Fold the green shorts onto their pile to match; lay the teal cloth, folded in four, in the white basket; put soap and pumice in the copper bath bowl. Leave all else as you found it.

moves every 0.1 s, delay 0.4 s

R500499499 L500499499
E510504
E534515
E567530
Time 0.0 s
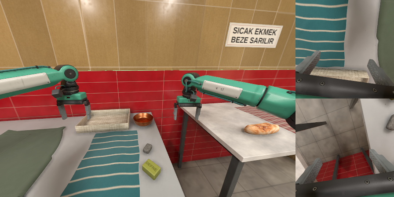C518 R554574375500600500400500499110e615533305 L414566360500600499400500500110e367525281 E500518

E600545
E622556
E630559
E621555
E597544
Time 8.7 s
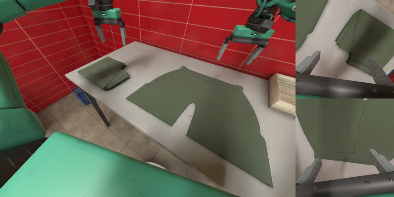C549 R597561355500600499404500529110e634520271 L459552384500600499405500530110e390512323 E517549

hold
hold
hold
hold
R500498499 L500498499
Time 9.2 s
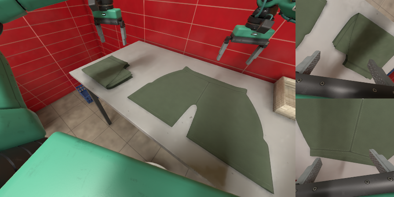C549 R598561355500600499404500529110e635520270 L459552384500600499405500530110e391512323 E517549

R500494499e499496502 L500493499e502495502
R500487499e499488502 L500486499e502487502
R500479498e499481502 L500480498e502481502
R500474498e498478502 L500475498e503478502
R500471499e497477503 L500471499e504477502
R500475499e498479503 L500474499e503478502
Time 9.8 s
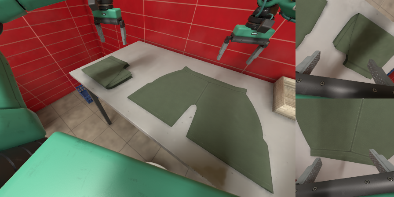C549 R598561355500600499404500529110e635519270 L459552384500600499405500530110e391512323 E517549

R500477499e499480502 L500477499e503478502
R500479498e499480502 L500479499e502479502
R500478498e499479502 L501477499e503479502
R501479499e499480502 L500479498e502479502
R501479499e499480503 L500478498e502479502
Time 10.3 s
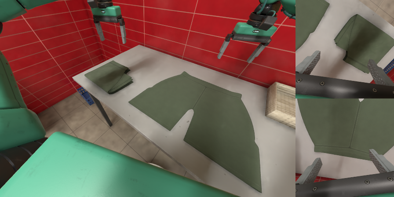C549 R598559355500600500404500529110e634519270 L459550384500600499405500530110e391511323 E517549

R500478499e499480503 L500477499e502479502
R500479499e499480502 L500479499e502479502
R500485499e500482502 L500485499e501481502
R500492498 L500492499
hold
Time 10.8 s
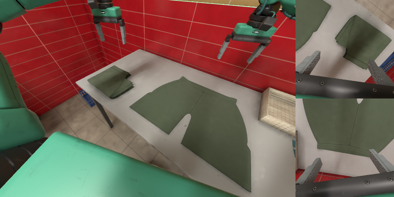C549 R598559355500600499404500529110e634519270 L459551384500600499405500530110e391512323 E517549

hold
hold
hold
E499500
R500499499 L500499498 E485503
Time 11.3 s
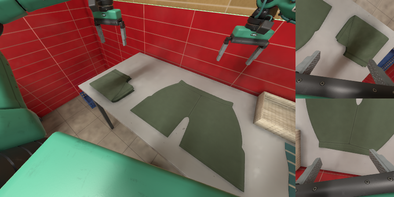C549 R598561355500600499404500529110e635520270 L459553384500600499405500530110e391512323 E517549

E459509
E429515
E411519
E414519
E439514
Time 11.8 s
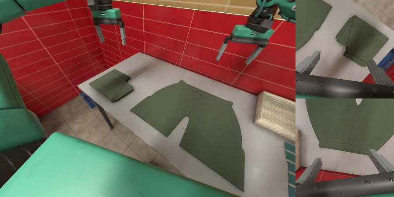C549 R596561356500600500404500528110e634519272 L457552383500600499404500529110e389512321 E517549

hold
hold
hold
hold
hold
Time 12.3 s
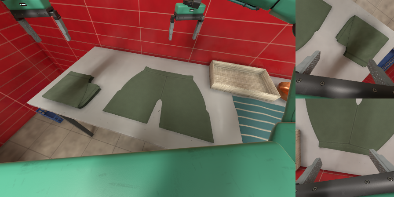C554 R540559384500600500401500490110e607518320 L401551356500600499401500490110e362510273 E494554

hold
R495508503501501500460 L507509495500501500460
R488518508501503500460 L512520491500503500460
R484524511501504500460 L515526489500504500460
R483525512502504500468 L515527488500504500470
R483526512503504500500 L517530486500504500500e496508499
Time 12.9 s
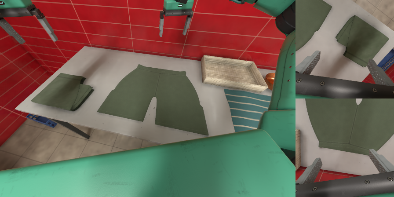C555 R533559386500600500401500485110e603517325 L396550351500600499401500485110e360510266 E491554

R481528514503504500500 L519532485500504500500e496507499
R479531515502505500500 L522535484501505500500e496509501
R477535517502506500500 L523539484500506500500e496511504
R476537518503506501500 L523542483500506500500e498512506
R475537519504506501500 L524542482500506499500e499512508
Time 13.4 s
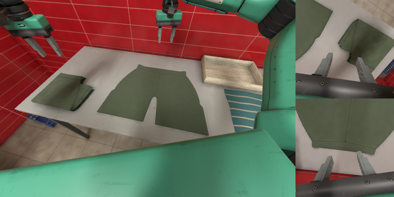C555 R525571392501600502400501492055e596522330 L403564346500600499400500492055e357514265 E491554

R475538518504506500500 L525542481500506499500e500512510
R475538518504505500500 L525542481500506500500e502512513
R475537518503505500500 L524542482500505500500e504512515
R477535518503506500500 L524540483500505500500e505513517
R479532516503505500500 L522537484501505500500e505511516
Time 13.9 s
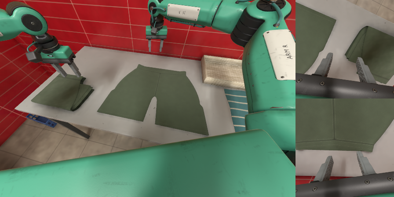C555 R512590402501600506400501502055e583531337 L415586337500600499400500502055e356520266 E491554

R480530515503505501500 L520534485501505499500e507509516
R482527513503504501500 L519530487500505499500e506511516
R484525512503504500500 L517528487500504500500e507512517
R485523511502504500500 L516526488500504500500e507511516
R487520509502503500500 L514523490500503500500e508509515
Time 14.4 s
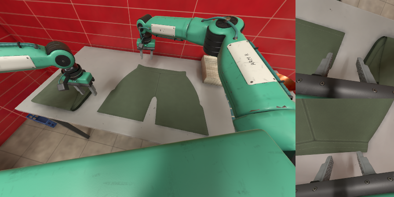C555 R499610411502599511401501512055e565542341 L427608328499600500401499512055e357526273 E491554

R493511505 L509514494
hold
R502498499
hold
R501499499
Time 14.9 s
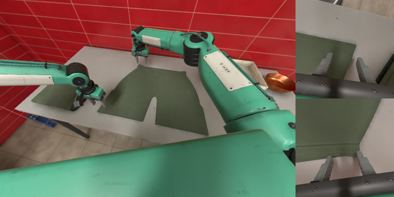C555 R490624418503599514402500519055e549553341 L436623322500600500402500520055e361531281 E491554

hold
L501498499
hold
hold
hold
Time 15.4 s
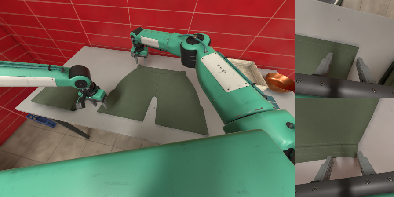C555 R489624419503599515402500520055e547554340 L436624321500600500402500520055e361531282 E491554

L501499499
hold
R501502499 L501502498
R501506500 L502507498
R501510501500501500500 L502511498
R501511501 L502511498
R501511501 L503511497501501500500
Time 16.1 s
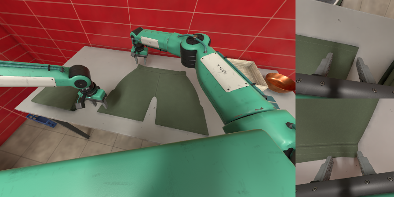C555 R489624419503599515402500520055e547554340 L436624321500600500402500520055e361531282 E491554

R501511500 L503511497
R501508500 L502509497
hold
L501500499
hold
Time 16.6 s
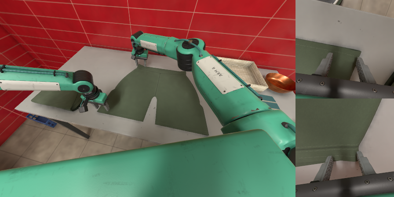C555 R489630420503599514402500520055e545558340 L437630320500600500402500521055e362534284 E491554

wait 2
R502499498
R502498497
hold
R502498498
hold
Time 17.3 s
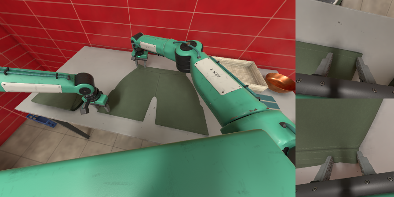C555 R489632421503599514402500520055e543559340 L437632320500600500402500521055e362535285 E491554

hold
R501499498
R501500498 L501500499
R501501498 L501501499
R501502499 L501502500
R501503499 L501502500
R501503498 L501502499
R502502498 L501502499
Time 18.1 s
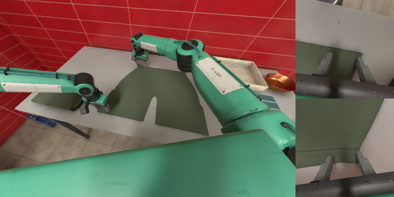C555 R489632420503599515402500520055e544559340 L437632320500600501402500521055e362535285 E491554

R502501499 L501502499
R501502499 L501502499
R501502498
R501502498 L501501499
R502502499 L501502499
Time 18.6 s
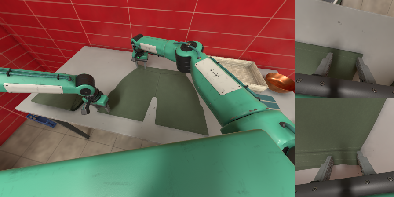C555 R489634420503599514402500520055e544560340 L437634320500600501402500521055e362536285 E491554

R501502498 L501502499
R501501498
hold
hold
hold
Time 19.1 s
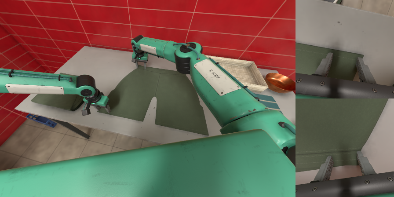C555 R489635420503599515402500520055e544561340 L437635320500600500402500521055e362537286 E491554

L501500499
R502502498 L501501499
L501502499
L501502500
L501502500
R501503498
hold
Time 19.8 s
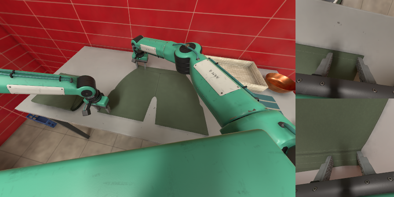C555 R489636420503599515402500521055e543561340 L437636320500600500402500521055e363537286 E491554

hold
hold
L500502500
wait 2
R503502498500500500490 L502502499500500500490
R505503498500500500490 L505502499500500500490
R506503498500500500490 L506502498500500500490
R505503498500500500490 L504502498500500500490
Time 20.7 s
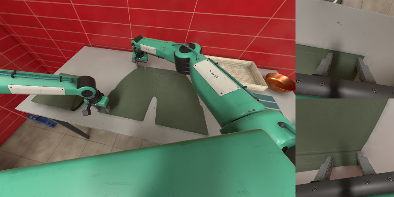C555 R489636421503599515402500521055e543562340 L437636320500600500402500521055e363538286 E491554

hold
R503503499500500500503 L501502499500500500503
hold
hold
hold
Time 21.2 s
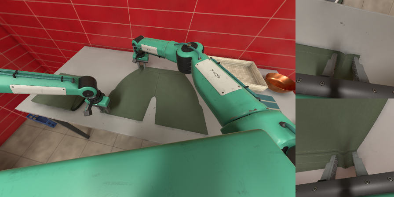C555 R490636420503599515402500520035e545561340 L439636320500600500402500521035e363538287 E491554

hold
R504503498500500500490 L502502499500500501490
R506502498500500500490 L504502498500500501490
R507502498500500500490 L506502498500500500490
L504502498500500500490
hold
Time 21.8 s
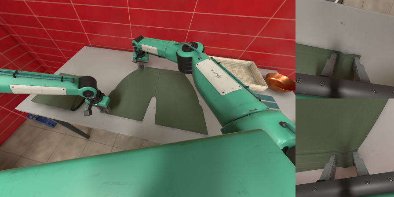C555 R490636420503599515402500520037e546561340 L439636320500600501402500521038e363538287 E491554

hold
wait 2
R504503499500500500491 L501502498500500500491
R506502498500500500491 L504502498500500500491
R507502498500500500491 L505502498499500500494
R505503499500500500495 L503502498499500500495
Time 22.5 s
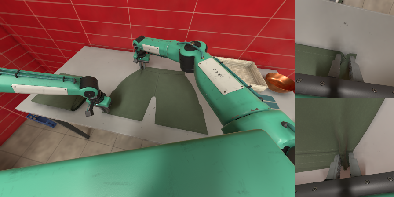C555 R491636420503599515402500520019e548560341 L440636320500600501402500521019e364538288 E491554

R503503500500500500495 L501502498500500500495
hold
hold
hold
L501502498499500501490
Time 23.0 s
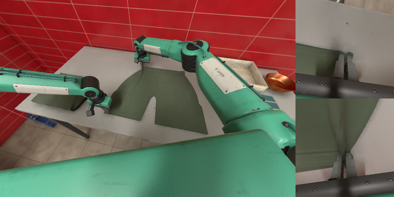C555 R493636419502599515402499520007e550560341 L441636320500600501402500521006e365538289 E491554

hold
hold
R503499499 L502494498
R504495499 L504486497
R505491499 L506480497
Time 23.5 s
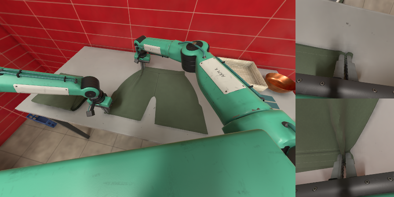C555 R493636420502599515402499520007e550560341 L441636320500600501402500521005e365538289 E491554

R505489498501501499500 L507477497499499500500
R505488498 L508475497e504485500
R504489499 L510474497
R504490499 L512473497
R504491498 L513471497
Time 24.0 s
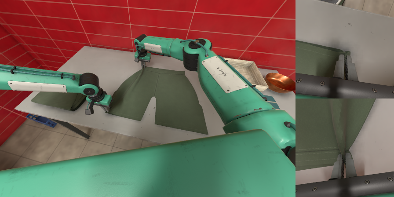C555 R494633419503599515402500520006e551558341 L443630319500600500402500520005e365536288 E491554

R505490498 L515469497
R505489498 L517468497
R505489498 L519469496e511482504
R505490498 L520471495e513482505
R506490497 L522473495e514484507
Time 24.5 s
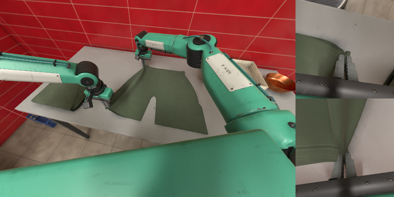C555 R495628418504599515402500521006e554555341 L448616318500600500402500520005e367528288 E491554

R506489497 L523475495e516486509
R506490498 L524477495e517487509
R506491498 L524480495500500499500e518489509
R506491497 L524482494e517489509
R505491497 L523484494e518490509
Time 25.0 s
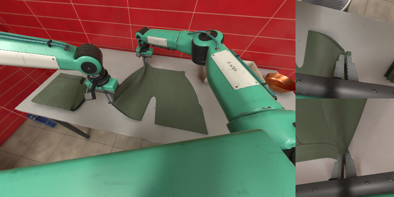C555 R498623418504599515402500521006e558552341 L459601316500600500402500520005e373519290 E491554

R506492498 L522486494e519492509
R505492498 L521487495e518492508
R505493498 L521489495
R504494498 L519491495
R503496499 L511494497
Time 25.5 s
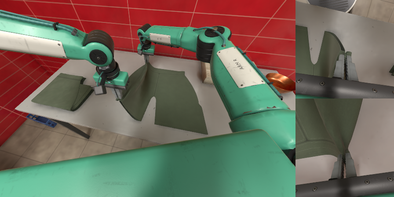C555 R500619417504599515402500521006e562548341 L471591314500600500402500520005e383511294 E491554

L504497498
hold
hold
hold
hold
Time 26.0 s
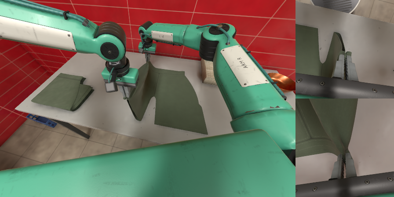C555 R502616417503599515402500521006e564546341 L479587312500600500402500520005e391507297 E491554

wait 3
B499498500
B496489500
L501499498 B491476501
R504498498 B487463501
B483453501
B480447501
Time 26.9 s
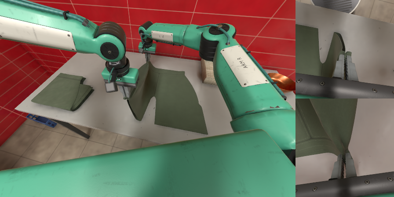C555 R502616417504599515402500521006e564546341 L479587312500600500402500520005e391507297 E491554

B479444501
B480446501
B483452501
B486461501
B490473500
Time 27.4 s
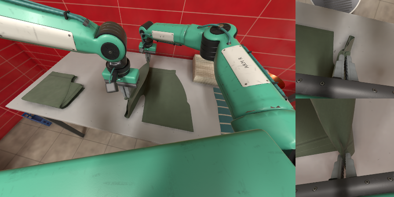C555 R502616417503599515402500521006e565546341 L479587312500600500402500520005e391507297 E491554

B495487500
hold
hold
hold
hold
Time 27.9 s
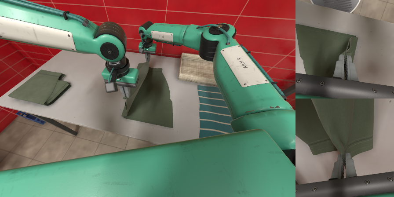C555 R501616417503599515402500521006e562547341 L479587312500600500402500520005e389507298 E491554

hold
hold
hold
hold
hold
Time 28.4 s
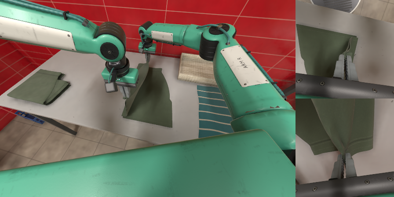C555 R502616417504599515402500521006e564546341 L479587312500600500402500520005e391507297 E491554

hold
hold
hold
hold
hold
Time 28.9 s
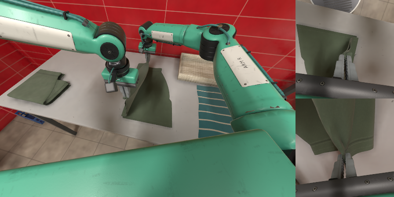C555 R502616417504599515402500521006e564546341 L479587312500600500402500520005e391507297 E491554

hold
hold
hold
hold
Le498507503
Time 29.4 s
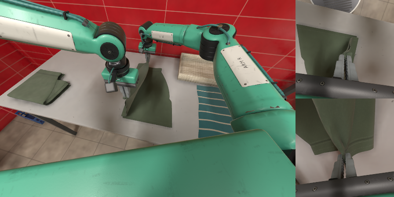C555 R502616417504599515402500521006e564546341 L479587312500600500402500520005e391507297 E491554

Le495519508
Le492530512
Le492535513
Le494536513
Le495536512
Le497536511
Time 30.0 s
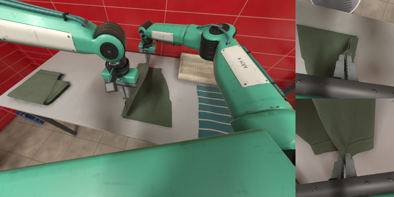C555 R502616417503599515402500521006e564546341 L479587312500600500402500520005e390510299 E491554

R502500498500500501500 L504502498500500501500e505530512
R504501498501500504500 L511505496500500503500
R505503498501499506500 L517508495501500504500
R506504498501499506500 L520509494501500505500
R506504498501499506500 L520510495501500505500
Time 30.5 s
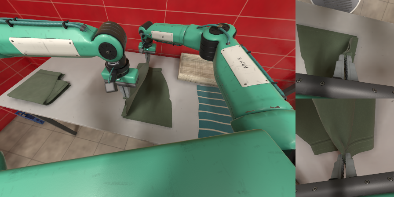C555 R502616417503599515402500521006e564546341 L479587312500600500402500520005e387528305 E491554

R505504498501499507500 L520512495501500505500
R506504498501500508500 L521514494501500506500
R506505498501500509500 L523516493502501506500
R506506498501499509500 L524518493502501507500
R506507498501499510500 L523519493501500507500
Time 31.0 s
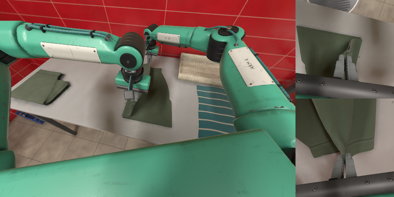C555 R505619416493598517402490520006e572548341 L488592310492600502402492520005e399531312 E491554

R506506498502499510500 L522521494501500508500
R506506498502499510500 L521522494502500509500
R505507497501499510500 L520523493502500509500
R504507498501499511500 L519524493502500509500
R504508498502499510500 L518525494502500509500
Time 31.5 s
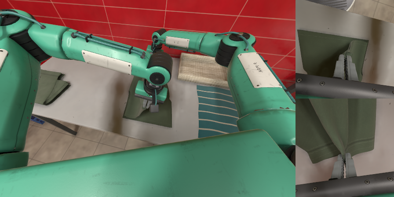C555 R508623416477596518405474518006e583552339 L500602307479598504404479520005e419532319 E491554

R504507498502500509500 L516524494502500509500
R503506498501500509500 L514523494502500508500
R502506498501499508500 L513522495502500507500e534510497
R502506498501499507500 L511521495502500507500
R502505499502500507500 L509520495501500506500
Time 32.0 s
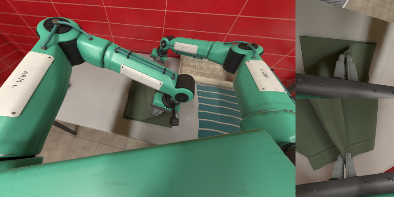C555 R510627415459589520411456516006e594559336 L510615305463592507409462519004e443537322 E491554

R501504499502500507500 L508519496501501506500
R501504499501500506500 L507518496501501505500
R501502499501500504500 L506513496501500504500
hold
hold
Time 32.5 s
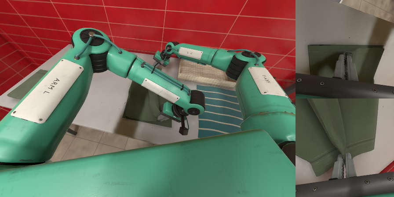C555 R512630415447582521418444514006e600566333 L517627303451586510415450517004e461542320 E491554

hold
R501498499500500498512 L500499498499500498514
R503498499499500496500 L503499498498500495500
R504499499498500493500 L504499498498500493500
R504500498498500492500 L504499498498500493500
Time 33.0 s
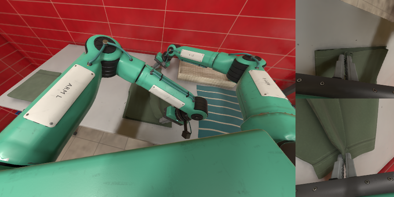C555 R512632414443579522421440513006e602569332 L519632302446584512418445517004e468546319 E491554

R505500497499501491500 L505499497499500492500
R507500497498501491500 L506500497499500491500
R506500497498500491500 L507501497498500491500
R506499497498500491500 L506501498498500492500
R505500497499501492500 L505500499499500493500
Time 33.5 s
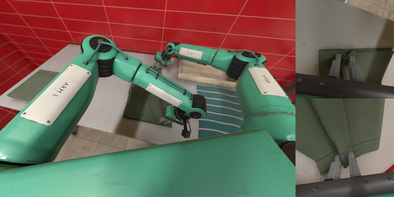C555 R514632414451585520416448515018e601566333 L521632302455589509413454519018e465547320 E491554

R504499498499501494500 L504500498499500495500
R503499498499500496500 L503500498499500497500
hold
R500499499
hold
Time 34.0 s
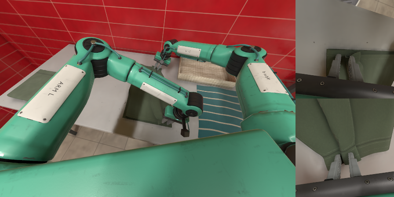C555 R518632413465592517409462517018e598561335 L525632301468595507408467520018e459549321 E491554

hold
hold
R498499499 L498499499
hold
R498499499
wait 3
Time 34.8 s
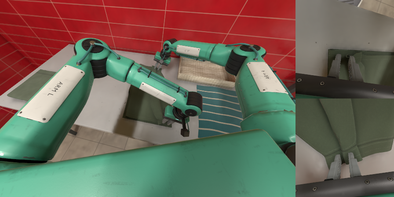C555 R518632413467593517408465517018e597561335 L525633301470595506407469520018e458549322 E491554

R499491496499500496496e494491502 L499492501500500497496
R498484494497500493500e488485505 L499484504500500494500
R495481492496500490500e484483507 L497482506499500492500e478492503
R495485490495500489500e481487505 L496485508499500492500
R494490488495500491500e482489505 L494491512499499493500
R493498484496500493500 L492498515499500494500
